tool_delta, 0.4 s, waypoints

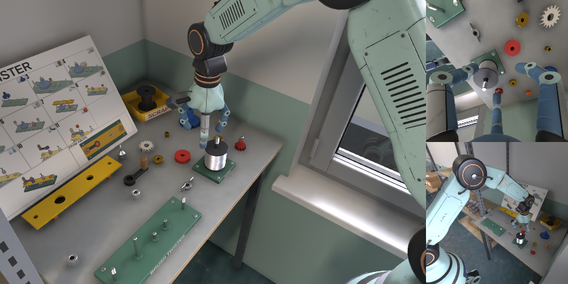R 13 540 654, -1 100 0, -2 0 100, 74, tips 0 -45 146, 39 22 147, -40 23 147. Base. Camera 660, 5 66 75, 100 -7 0

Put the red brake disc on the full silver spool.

R550518559500500482501t500499500i501500500m500501500
